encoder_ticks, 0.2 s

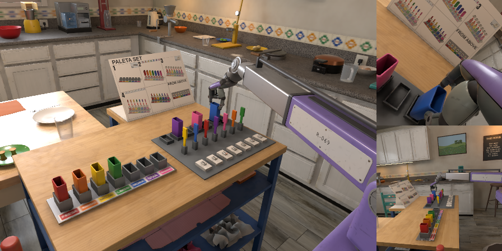R joints 23 92 265 17 -59 -29, 848 -268 103, 0 0 -100, 100 4 0, 22, tips 15 15 122, 15 73 123, 7 32 78, -8 29 70, -16 30 61. Torso joints 636. Base. Camera 25 564 589, 69 -57 -46, -62 -78 4
2306,3097,265,2241,1377,1715,22,15,15,122,15,73,123,7,32,78,-8,29,70,-16,30,61,636,0,0,2048

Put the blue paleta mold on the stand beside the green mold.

2294,3138,258,2227,1340,1741,7,16,30,120,17,60,121,7,31,74,-8,28,66,-15,30,59,637,0,0,2048
